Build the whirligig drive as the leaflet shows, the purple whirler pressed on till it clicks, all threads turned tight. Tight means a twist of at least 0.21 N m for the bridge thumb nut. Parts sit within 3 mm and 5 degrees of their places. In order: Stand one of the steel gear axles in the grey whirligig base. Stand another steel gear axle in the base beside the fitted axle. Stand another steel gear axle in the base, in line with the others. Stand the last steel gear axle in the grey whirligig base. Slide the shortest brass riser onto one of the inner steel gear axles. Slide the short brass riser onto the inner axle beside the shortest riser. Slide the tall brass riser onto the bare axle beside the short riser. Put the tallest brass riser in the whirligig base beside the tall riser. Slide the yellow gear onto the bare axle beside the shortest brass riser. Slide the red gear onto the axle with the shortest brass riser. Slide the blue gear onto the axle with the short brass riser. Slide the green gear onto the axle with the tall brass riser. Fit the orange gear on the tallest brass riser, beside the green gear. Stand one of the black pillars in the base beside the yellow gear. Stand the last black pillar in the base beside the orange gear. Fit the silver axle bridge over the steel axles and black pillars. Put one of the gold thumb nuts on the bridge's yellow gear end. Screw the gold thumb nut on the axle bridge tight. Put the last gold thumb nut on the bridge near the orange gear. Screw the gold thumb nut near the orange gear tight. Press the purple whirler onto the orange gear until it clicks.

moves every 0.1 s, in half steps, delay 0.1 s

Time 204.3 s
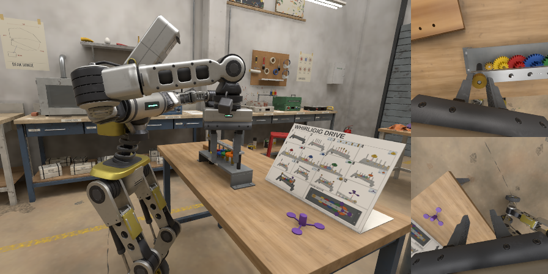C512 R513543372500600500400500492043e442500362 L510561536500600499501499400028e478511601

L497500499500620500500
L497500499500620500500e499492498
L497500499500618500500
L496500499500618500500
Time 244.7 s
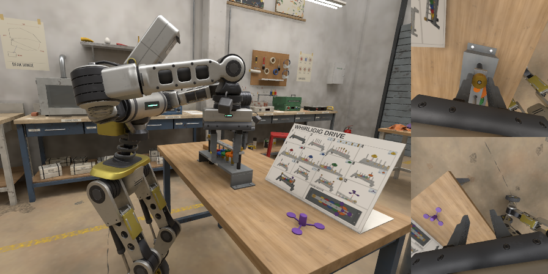C512 R512542372500600500400500492043e442500362 L540562470500600500408500461029e517498538

L500500500500618500500
L500500500500618500500
L500500500500620500500
L500500500500620500500
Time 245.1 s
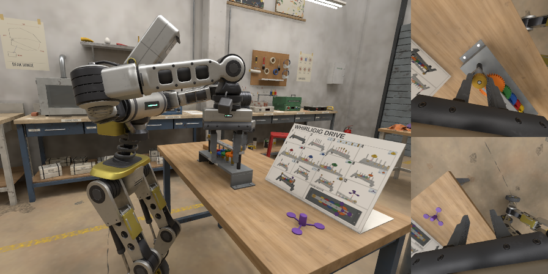C512 R512542372500600500400500492043e442500362 L539562470500600500418500557029e518500538

L500500500500618500500e501506502
L500500500500618500500
L500500500500620500500
L500500500500620500500
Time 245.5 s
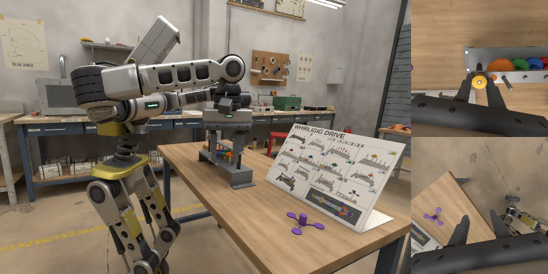C512 R512543372500600500400500492043e442500362 L539562470500600500493500600029e518502539

L500500500500618500500
L500500500500610500500e501504502
L500500500500570500500
hold
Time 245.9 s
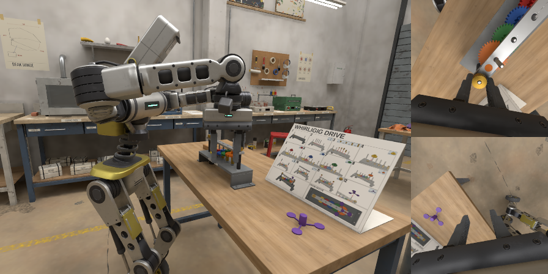C512 R513542372500600500400500492043e442500362 L539562470500600500564500577029e519505539

L500500500500504500500
hold
hold
L500500500500450500511
L500500500500400500500
